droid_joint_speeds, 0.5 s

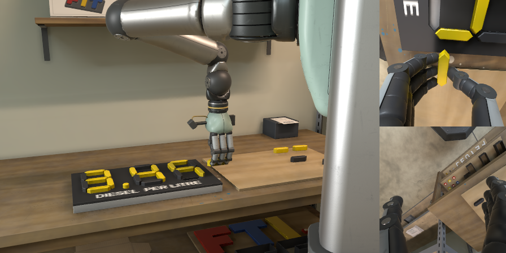R joints 129 36 -113 131 -70 24 93, 397 -144 277, 0 0 -100, 0 100 0, 126, tips 0 -75 145, 23 74 147, 0 74 147, -23 74 147. L joints 97 77 -118 126 -72 -11 -8, 361 373 75, 0 0 -100, 82 57 1, 12, tips 0 15 144, 23 -14 146, 0 -14 146, -23 -14 147. Torso joints 784. Base. Camera -683 144 425, 93 28 -23, 29 -96 -1

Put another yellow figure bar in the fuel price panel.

[0.00, 0.00, -0.01, -0.01, 0.00, 0.00, -0.01, 0.00, 0.000, 0.000, 0.000, 0.000, 0.000, 0.000, 0.000, 0.000, 0.000, 0.000, 0.000, 0.000, -0.01, 0.46, 0.02, 0.12, -0.09, -0.08, -0.30, 1.00, 0.000, 0.000, 0.000, 0.000, 0.000, 0.000, 0.000, 0.000, 0.000, 0.000, 0.000, 0.000, 0.000, 0.000, 0.000, 0.000]
